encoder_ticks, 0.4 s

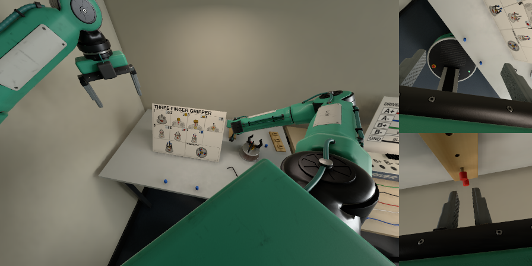R joints 68 78 -108 100 10 -57 115, 547 -636 68, 55 -56 -61, 72 70 0, 20. L joints 95 5 -66 79 91 -115 75, 580 -50 469, 0 0 -100, 0 -100 0, 110. Torso joints 715. Base. Camera 123 -48 706, 56 -39 -73, -57 -82 0
2823,2932,815,3190,2166,1401,3360,20,3134,2110,1300,2947,3080,736,2900,110,715,0,0,2048

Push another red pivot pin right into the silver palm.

2817,2924,813,3180,2161,1401,3366,20,3134,2110,1300,2946,3080,736,2900,110,715,0,0,2048
